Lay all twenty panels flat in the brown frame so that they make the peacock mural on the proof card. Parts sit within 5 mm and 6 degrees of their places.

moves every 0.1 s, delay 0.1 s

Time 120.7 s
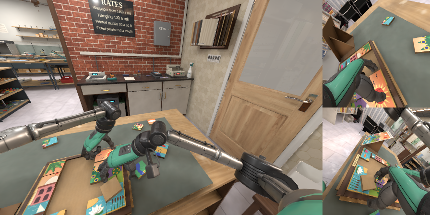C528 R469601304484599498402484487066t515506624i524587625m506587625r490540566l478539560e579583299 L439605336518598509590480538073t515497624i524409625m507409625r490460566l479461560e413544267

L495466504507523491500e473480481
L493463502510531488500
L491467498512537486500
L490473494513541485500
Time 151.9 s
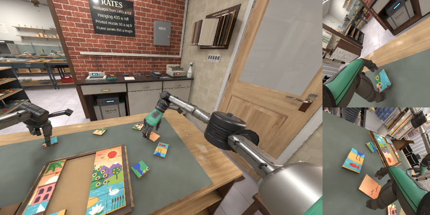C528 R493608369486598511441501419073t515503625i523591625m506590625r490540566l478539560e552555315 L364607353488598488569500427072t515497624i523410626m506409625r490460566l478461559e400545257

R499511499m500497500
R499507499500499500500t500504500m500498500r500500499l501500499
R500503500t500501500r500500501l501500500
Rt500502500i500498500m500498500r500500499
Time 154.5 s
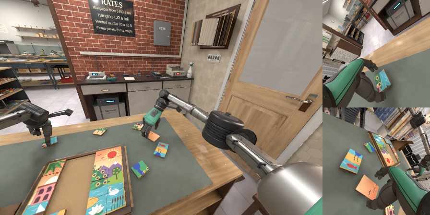C528 R492607370487598511441501419072t515503624i523590625m506591625r490540567l479539560e551555315 L363607353488598488569500427072t515497624i523410626m506409625r490460566l478461559e400545257

L500500499
hold
hold
R500505499t500503500i500497500m500497500
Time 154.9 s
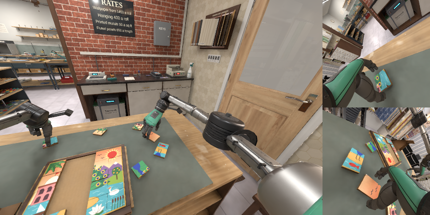C528 R493608370487598511441501419072t515503624i523590625m506591625r490540567l479539560e551555315 L364607353488598488569500427072t515497624i523410626m506409625r490460566l478461559e400545257

R500510498i500499500m500498500r500500499
R500510498500499501500t500508500i500496500m500496500r500500497l500500498
R500507499t500501500i500499500m500499500r500500499l500499500
R500504500500500500500t500504500i500497500m500497500l500500499
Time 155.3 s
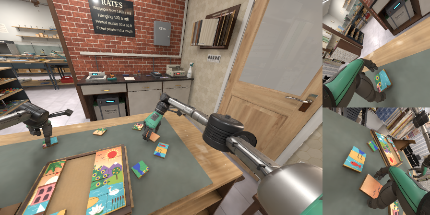C528 R493612369486598511442500418064t515508624i523587625m506587625r490540565l479539559e551557315 L364607353488598488569500427072t515497624i523410626m506409625r490460566l478461559e400545257

Rt500498500i500499500m500499500r500500501l500500501
Rt500499500
Rr500500501
R501499500t500497500i500502500m500503500
R500492501t500496500i501505500m500504500
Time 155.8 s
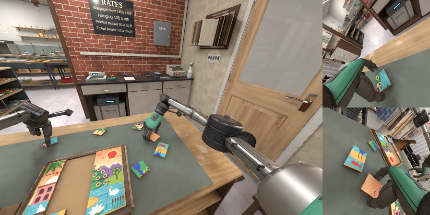C528 R493612369486598511442500419065t515507625i523587625m506587625r490540566l479539559e551557315 L364607353488598488569500427072t515497624i523410626m506409625r490460566l478461559e400546257

R500484501t500496500i500504500m500504500
R500482501i500502500
R501485500
R502488499502501499500
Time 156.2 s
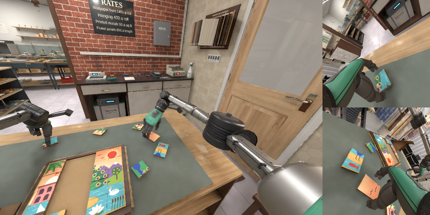C528 R493607370486598511442501419072t515503625i524591625m506591625r490540566l479539560e551555315 L364607353488598488569500427072t515497624i523410626m506409625r490460566l478461559e400545257

R503491499504503498500
R503499499
R501507498501501499500
R500507499
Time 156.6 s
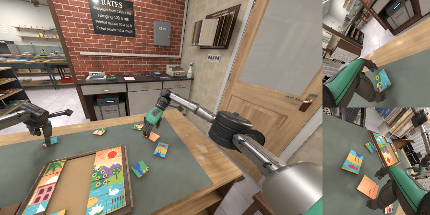C528 R494605369489598515440505420073t515503625i524591625m506591625r490540566l479539560e556555315 L363607353488598488569500427072t515497624i523410626m506409625r490460566l478461559e400546258

hold
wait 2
R500501499500499500500t500501500
R499504498500498500500t500504500i500498500m500497500r500500499l500500499
R499509498t500502500m500498500r500501500l501500500
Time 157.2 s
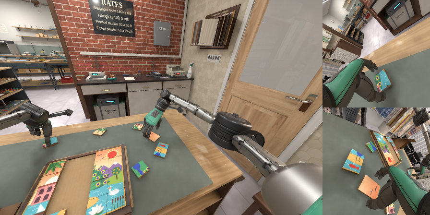C528 R494606369489598515440505420073t515503625i524591625m506591625r490540566l479539560e556555315 L364607353488598488569500427072t515497624i523410626m506409625r490460566l478461559e400545257

R500512499i500499500m500499500l501500500
R501511500t500506500i500496500m500497500r500500499l500500499
R500507500t500501500i500499500m500499500r500499500l499500500
R500503500t500505500i500497500m500497500r500500499l500500499
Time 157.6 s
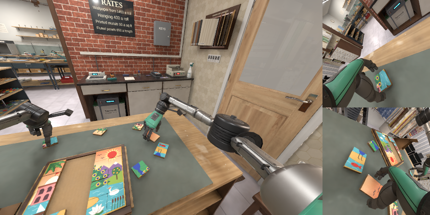C528 R494611369489598515441505419067t515506625i524589625m506589625r490541566l479539559e555557315 L364607353488598488569500427072t515497624i523410626m506409625r490460566l478461559e400545257

Rt500498500i500499500m500499500r500500501l500500501
hold
Rt500498500m500501500
R500500500499500501500
R499502501498499502500
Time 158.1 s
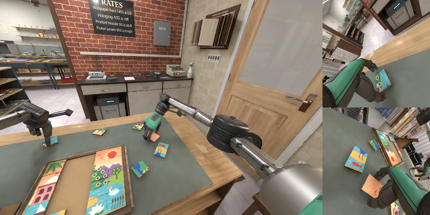C528 R494611369488598515441505419064t515507625i524586625m506587625r490540566l478539560e555557315 L364607353488598488569500427072t515497624i523410626m506409625r490460566l478461559e400545257

R497503501497498502500
R498502500497498501500
Ri500501500
R500501500500500500500
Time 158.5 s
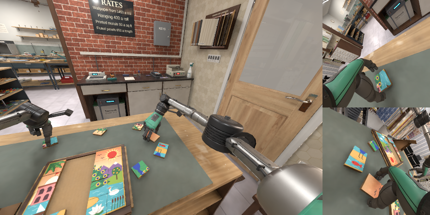C528 R493612369486598510443500418064t515507625i524586625m506587625r490540566l478539560e550557315 L364607353488598488569500427072t515497624i523410626m506409625r490460566l478461559e400546257

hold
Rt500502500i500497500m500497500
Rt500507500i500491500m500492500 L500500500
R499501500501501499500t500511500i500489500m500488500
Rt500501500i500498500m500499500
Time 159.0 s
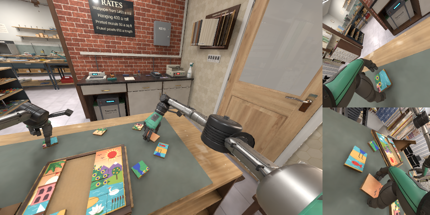C528 R493612369486598510443500418060t515509625i524585625m506584625r490540566l478539560e550557315 L364607353488598488569500427072t515497624i523410626m506409625r490460566l478461559e400546258

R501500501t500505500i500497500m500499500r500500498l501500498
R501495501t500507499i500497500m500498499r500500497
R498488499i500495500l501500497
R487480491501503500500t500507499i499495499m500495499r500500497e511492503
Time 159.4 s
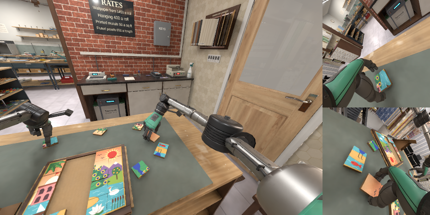C529 R493611369487598511442501419052t515514625i524581626m506581625r490540564l479539558e551557315 L364607353488598488569500427072t515497624i523410626m506409625r490460566l478461559e400546257

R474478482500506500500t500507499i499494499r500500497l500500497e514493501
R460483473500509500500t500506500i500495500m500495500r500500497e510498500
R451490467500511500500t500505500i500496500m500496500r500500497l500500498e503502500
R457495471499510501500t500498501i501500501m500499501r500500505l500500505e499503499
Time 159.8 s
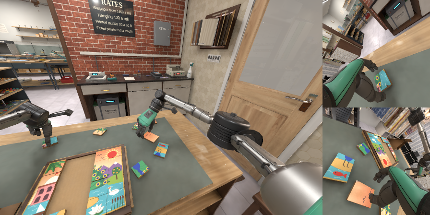C528 R480603361488598513434502425038t515521624i523574625m506575625r491540561l479539555e555555315 L364607353488598488569500427072t515497624i523410626m506409625r490460566l478461559e400545258

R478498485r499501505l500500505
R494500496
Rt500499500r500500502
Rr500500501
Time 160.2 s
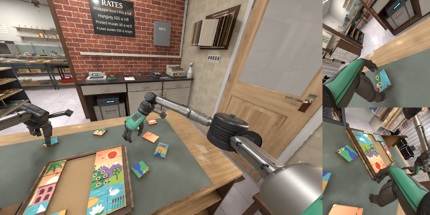C528 R471603355489598513429501429041t515519625i524575626m506575625r490540565l479539559e555556315 L363608353488598488569500427072t515497624i523410626m506409625r490460566l478461559e400546258

hold
R500499500500501500500t500497500i500503500m500503500
R503499502499506499500t500491500i500508500m500509500
R507499504498513498500t500486500i500514500m500514500
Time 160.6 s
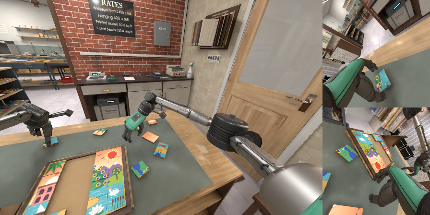C528 R471603355489599513428501430043t515518625i524576626m506576626r490540566l479539560e555556315 L364608353488598488569500427072t515497624i523410626m506409625r490460566l478461559e400546258

R512500508496524497500t500483500i500517500m500517500
R516500512493533496500t500482500i500518500m500517500
R520499515491541497500t500484499i499512500m500515500e531495497
R522499516490545498500i499508499
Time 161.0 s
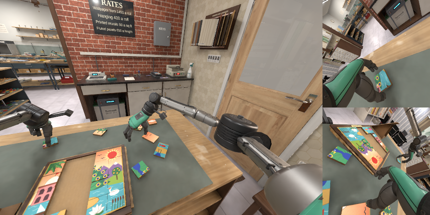C528 R477603359498600508407501463085t515497625i524598626m506597626r490540566l479539560e565555314 L363608353488598488569500427072t515497624i523410626m506409625r490460566l478461559e400546258

R524499516490546499500
R523500516490545501500
R521503515491541502500
R517508512493534503500e519497494
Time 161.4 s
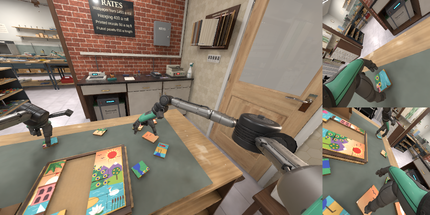C528 R486603365500600496402500521096t515490624i523603625m506603626r490540566l479539560e575554312 L363608353488598488569500427072t515497624i523410626m506409625r490460566l478461559e400546258

R510511507496521502500e512498496
R505512502498509501500e505501498
R501508500
R500502500
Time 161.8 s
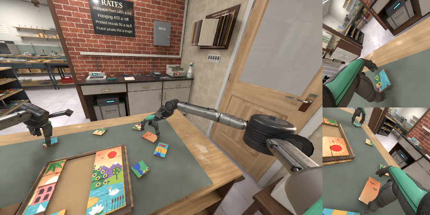C528 R491608368494599489415500552096t515490624i523603625m506603626r490540566l479539560e581554310 L364608353488598488569500427072t515497624i523410626m506409625r490460566l478461559e400546258

hold
hold
R501501499t500503500i500498500m500498499
R502504498500499499500t500506502i500497501m500499500r500500499
R502507498t500502501i500499500m500499500r501500500
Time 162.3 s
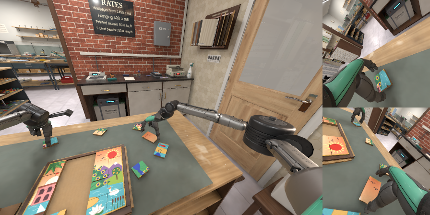C528 R491609368494599489415501552095t515492624i523601625m506602625r490540566l479539560e581554310 L363608353488598488569500427072t515497624i523410626m506409625r490460566l478461559e400546258

R501510499m500499500r500500501
R500509500r500500501
R500507500
hold
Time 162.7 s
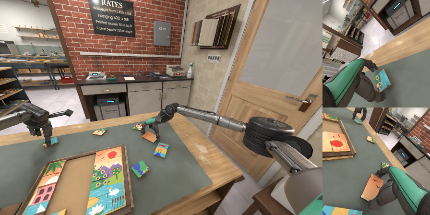C528 R491612367495599489414501551093t515493625i523601625m506601625r490540567l479539560e581555310 L364608353488598488569500427072t515497624i523410626m506409625r490460566l478461559e400546258

hold
hold
Rt500505500i500494500m500494500 L500494499
R500501500500501500500t500510500i500488500m500488500 L498489495
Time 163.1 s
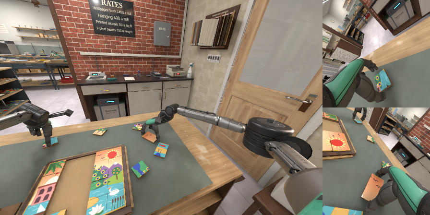C528 R491613367495599489414501551093t515493625i523601625m506601625r490540567l479539560e581555310 L364607353488598488569500427072t515497624i523410626m506409625r490460566l478461559e400546258

Rt500510500 L491485483501500498500
R500499499t500501500i501500500m500499500r500500499 L483486469503500497500
R500493499t501506502i500500501m500499501r500500497l500500498 L476488456504500496500
R497486497i500499501l501500497 L473490448504500495500
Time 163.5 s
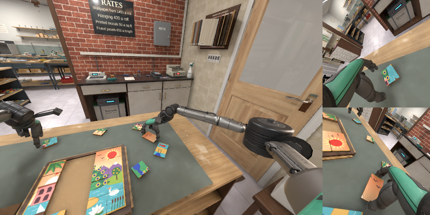C528 R491612367495599489415501552081t515498625i524595625m506595625r490540566l479539559e581555310 L357601341490599491568500427072t515497624i523410626m506409625r490460566l478461559e388541243

R486479490500503500500t500508500i499495500m500496500r500500497 L472492445504500495500e471495440
R472478480500507500500r500500497l501501497 L472493445504500495500e478497441
R459483471500510500500t500506500r500500497 L475495450504500495500e485500449
R450489465500512500500r500500497l500500498 L478495458503500496500e491502458
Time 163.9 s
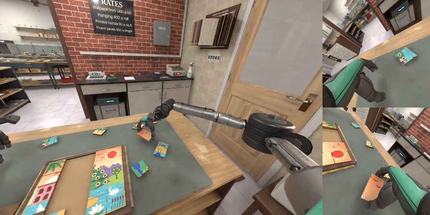C529 R481604360494599490420501559080t515499624i523594625m506594625r490540562l479540555e578551311 L346598319497600498568500427072t515497624i523410626m506409625r490460566l478461559e378540219

R446495462500513500500t501507501i500496501r500500497l500500498 L485497471502500497500e496501470
R446499462500514500500l500500498 L491499482501500498500
R446499462500514500500 L496498493
R446500461499514500500r500501498l500501498e450500505
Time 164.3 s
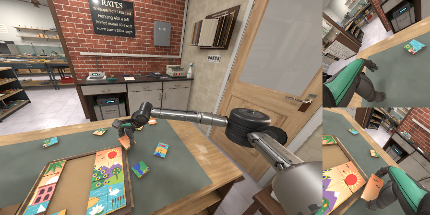C528 R458603344492599492433501574080t515499625i523594626m506594625r490540559l479540553e562551315 L341598311500600500568500427072t515497624i523410626m506409625r490460566l478461559e377541210

R446500462499514501500e446498502
R446499462500514501500
R446500461500514500500t500508501r499501499 L500500499
R446500461500514500500
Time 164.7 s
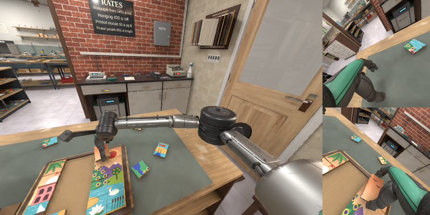C528 R437603330490599493447501585080t515499625i523594626m506594625r491541557l479541552e545550315 L341597311500600500568500427072t515497624i523410626m506409625r490460566l478461559e377541210

R451502465500512500500e442501480
R459503470500510500500e451500478
R473505480501507501500e467502483
R485507488500504501500
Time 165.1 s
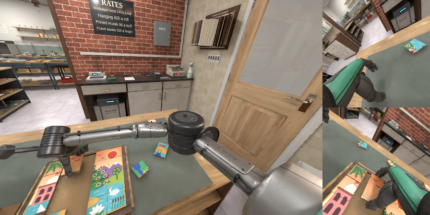C528 R417605316489599495463501593079t515499625i523594626m506594625r490542557l478541552e517552306 L341598311500600500568500427072t515497624i523410626m506409625r490460566l478461559e377541210

R495505496
hold
hold
hold
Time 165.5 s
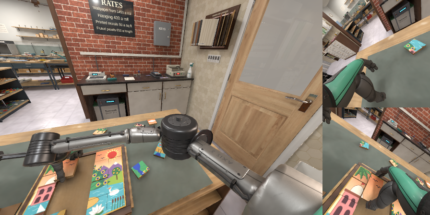C528 R415606315489599495464501593079t515499625i523594626m506594625r490542557l478541552e515553305 L341598311500600500568500427072t515497624i523410626m506409625r490460566l478461559e377541210

R502502500501500500500
R503505501
R502508501
R501508500
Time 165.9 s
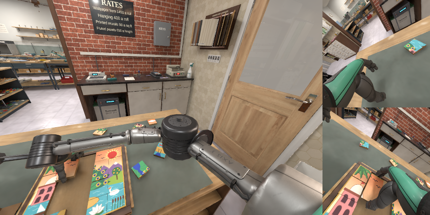C528 R416607315489599496464500593079t515499625i523594626m506594625r490542557l478541552e516553305 L341598311500600500568500427072t515497624i523410626m506409625r490460566l478461559e377541210

R499508499
R498506499e498508497
R498504499e499509497
R499502499e499508498
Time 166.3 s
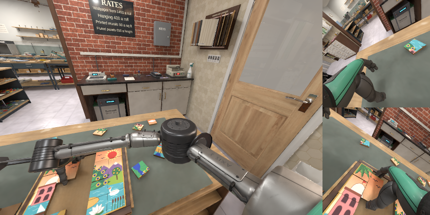C528 R416611315489599496464500593079t515500625i523594626m506594625r490542557l478541552e515557304 L341598311500600500568500427072t515497624i523410626m506409625r490460566l478461559e377541210

Re499505499
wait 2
Rt500504500i500498500m500499500
R500501499500499500500t501500500i500501500m501500500
R500500499501499500500t500499500m500501500
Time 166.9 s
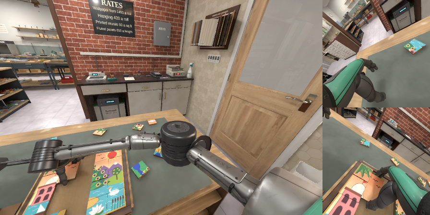C528 R415611315489599496464500593080t515499625i523594625m506594625r490542557l478541552e515558304 L341598311500600500568500427072t515497624i523410626m506409625r490460566l478461559e377541210

R500498499503500501500t500498500i500502500m500502500
R501495499507500503500t500498500i500502500m500503500
R503493499511500504500t500497500i500503500m500503500e505503502
R502495501510500504500t500496500i500504500m500505500r500500502l500499502e504507501
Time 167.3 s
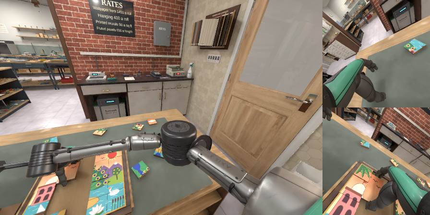C528 R416610315486599504464491593085t515497624i524597625m506597625r490542557l478541552e517558305 L341598311500600500568500427072t515497624i523410626m506409625r490460566l478461559e377541210

R499497504506500502500i500504500r500499506l501497503e501507499
R496499509503500501500t500498500l500498505
R494499512r500499503l500500504
R495500510r500500502l500500502
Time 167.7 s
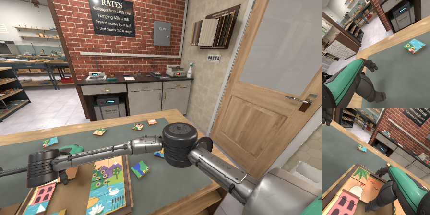C528 R415608318483598512464483592094t515492624i524601625m506601625r490540562l478539556e516560304 L341598311500600500568500427072t515497624i523410626m506409625r490460566l478461559e377541210

R497500506r500500502l501500502
R499500503
Rr500500502l501500502
Rr500500502
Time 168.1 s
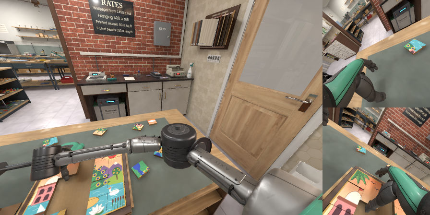C528 R413609320483598512464483592094t515492624i524601625m506601625r490540565l479539559e516560304 L341598311500600500568500427072t515497624i523410626m506409625r490460566l478461559e377541210

Rl500500501
R501499500t500502500i500497500m500496500 L501500501
R502498497t500508500i500491500m500494500 L503500505
R503496494t500510500i500490500m500494501 L506501512499500501500
R504491498t500504500i500496500m500494501 L512502524498500502500
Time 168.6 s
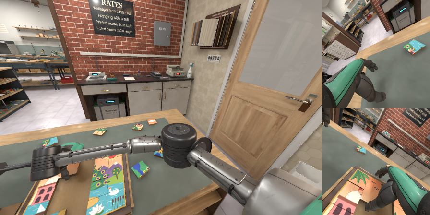C528 R414608319483598512464483592081t515499625i524593626m506596625r490540566l479539559e516560304 L342598313500600499568500427072t515497624i523410626m506409625r490460566l478461559e377541212

R507488506m500498500 L519503535497500503500
R519489521499500499500t500505500i500498500m500496499r500500499l500500499 L524505545496500504500
R531491536498500497500t500508500i500495500m500496499r500500497l501500497e530492516 L528506552496500505500e518498557
R540494547498500497500t500503500i500498500m500498500r500500501l501500500e538492518 L530506555496500505500e526499561
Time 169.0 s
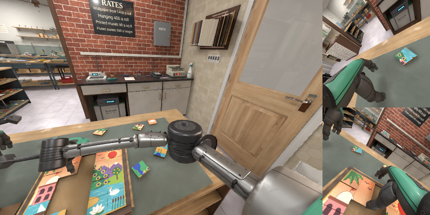C528 R422604327485598511464484592072t515504625i524590626m506591625r490540565l478539558e524557309 L352600331495600494568499427072t515497624i523410626m506409625r490460566l478461559e382541232

R544496551498500497500t500503500i500498500m500498501r500500501e541494516 L529506554496500505500
R545499552498500497500t500497500i500502500m500501501r500500502e541496513 L525510547496500505500
R545499552498500497500i500501500l500500501e538496510 L520512538497500504500
R545499552498500497500m500501500e536496507 L511514522
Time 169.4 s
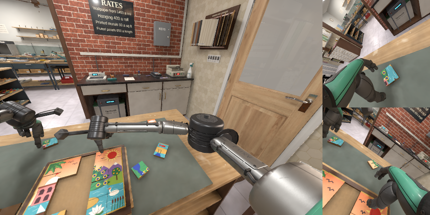C528 R440603349489599508463489592072t515504625i524590626m506591626r490540566l479539559e541555314 L362604350489599488569499427072t515497624i523410626m506409625r490460566l478461559e397544254

R545499552498501497500e532496505 L504513509
R545499552498501497500e527496503 L500507501500500501500
R545500552498500497500e523496502
R545499553498500497500e519496500
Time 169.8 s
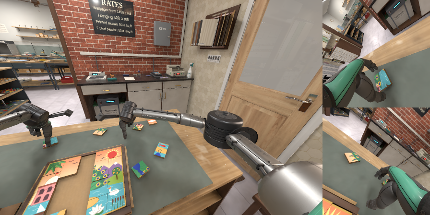C528 R460603371494600504463494593073t515503625i524590626m506591626r490540566l479539560e553553316 L364608353488598487569499427072t515497624i523410626m506409625r490460566l478461559e400546258

R545500552498500497500e513497500
R545500552498500497500e507498500
R545502551498501497500e500499500
R541504548499501498500e493499500
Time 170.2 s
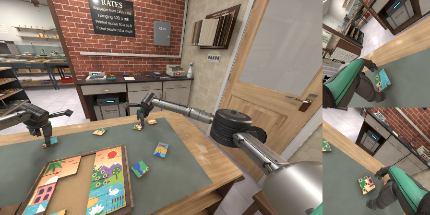C528 R477603390497600501463498593073t515503625i524590626m506591626r490540566l479539560e556552316 L363608353488598487569499427072t515497624i523410626m506409625r490460566l478461559e400546257

R535507541499500498500
R523511526500500498500
R511513512
R503509503
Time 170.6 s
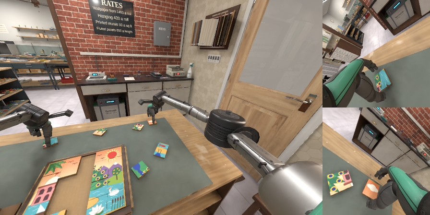C528 R490607405500600499463501593073t515503625i524590626m506591626r490540566l479539560e551554316 L363608353488598487569499427072t515497624i523410626m506409625r490460566l478461559e400546258

L500499500
hold
hold
L501505500501500500500t500497500i500502500m500503500
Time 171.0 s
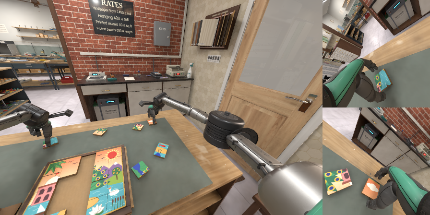C528 R490608405500600500464500593073t515503625i524590626m506591626r490540566l479539560e551554316 L363608353488598487569499427072t515497624i523410626m506409625r490460566l478461559e400546258

L501510500i501500500m500501500
L500511500501500500500t500492500i500503500m500503500r500500498l501499498
L500507500t500499500i500499500m500501500r499500500l501500500
L501504500t500496500i500502500m500503500r500500499
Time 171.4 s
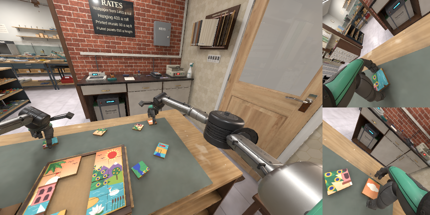C528 R490608405500600500464500593073t515503625i524590626m506591626r490540566l479539560e551554315 L364612353488599489569500427064t515491624i523412626m506412625r490460565l479461558e400548258

Lt500502500m500501500r500500501
Li501502500m500501500l500500501
Li501503500
Lt500497500m500503500
L500502500t500491500i500507500m500508500
L500503500499501499500t500489500i500512500m500512500
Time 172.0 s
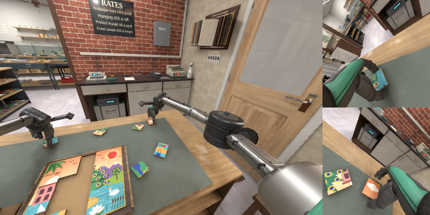C528 R490608405500600500464500593073t515503625i524590626m506591626r490540566l479539560e551554316 L363612353488599489569501427063t515491624i524412625m506415625r490460566l479461560e400548258

Lt500496500i500512500m500505500
L501502499t500501500i500504500m500501500
L502496498499500499500t500496500i500499500m500502499r500500499l500500499
L504489498499501499500t500491499i500499500m500504499r500500497l501500497
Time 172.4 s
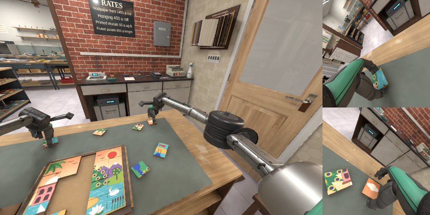C528 R490608405500600500464500593073t515503625i524590626m506591626r490540566l479539560e551554316 L363612353488599489568500427055t515488625i523416626m506419626r490460566l479461560e400548258

L512479495500507499500t500492499i500501500
L525476490500515499500t500492499i500503500m500505499r500500497l501499497
L540482484500525500500i500504500m500507499r500500497l501500497
L551491480499532500500e474488463
